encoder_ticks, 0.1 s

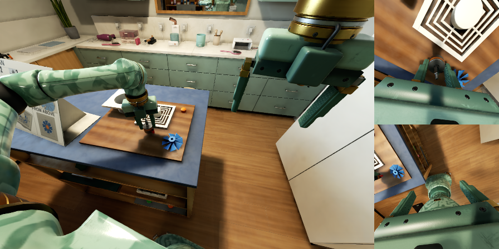R joints 138 22 -91 103 -94 116 -137, 411 -53 1108, 0 0 -100, 0 -100 0, 110. L joints 101 65 -88 117 124 -109 119, 457 301 891, 0 -1 -100, 52 -85 1, 39. Torso joints 228. Base. Camera 190 28 1262, 64 24 -73, 35 -94 0
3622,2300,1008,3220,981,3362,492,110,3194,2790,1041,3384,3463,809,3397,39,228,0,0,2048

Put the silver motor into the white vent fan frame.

3622,2300,1008,3219,981,3362,492,110,3255,2808,1050,3313,3548,736,3392,29,228,0,0,2048
